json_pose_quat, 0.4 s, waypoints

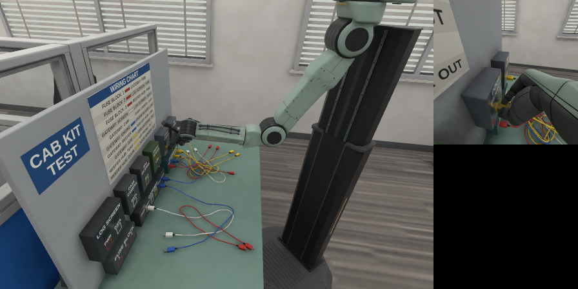R 527 -484 177, 38 -39 -84, -72 -69 0, 1, tips 19 41 148, 22 69 150, 8 54 75, -13 52 67. Base. Camera 889 467 816, -47 -70 -53, -84 54 4
{"arm": {"position": [0.527, -0.484, 0.177], "rotation": [0.112, 0.882, -0.376, 0.262], "gripper": 0.001, "thumb": [0.019, 0.041, 0.148], "index": [0.022, 0.069, 0.150], "middle": [0.008, 0.054, 0.075], "ring": [-0.013, 0.052, 0.067]}, "base": [0.000, 0.000, 0.000]}

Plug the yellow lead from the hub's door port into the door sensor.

{"arm": {"position": [0.524, -0.482, 0.176], "rotation": [0.107, 0.888, -0.361, 0.264], "gripper": 0.000, "thumb": [0.024, 0.079, 0.132], "index": [0.030, 0.030, 0.130]}}
